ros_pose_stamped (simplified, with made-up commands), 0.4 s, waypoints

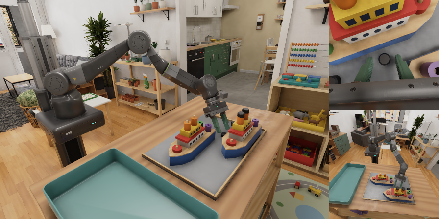R 724 411 826, 52 -15 -84, -26 -96 0, 45. Base. Camera 1042 -306 1271, -63 66 -41, 74 67 -6
pose: {position: {x: 0.7236, y: 0.4109, z: 0.8259}, orientation: {x: 0.952, y: -0.128, z: 0.276, w: 0.039}}
gripper: {position: 0.0448}
base: {forward: 0.0000, left: 0.0000, turn_left: 0.000}

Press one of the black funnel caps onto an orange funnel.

pose: {position: {x: 0.7320, y: 0.4085, z: 0.8063}, orientation: {x: 0.952, y: -0.125, z: 0.278, w: 0.033}}
base: {forward: -0.0001, left: 0.0001, turn_left: 0.000}
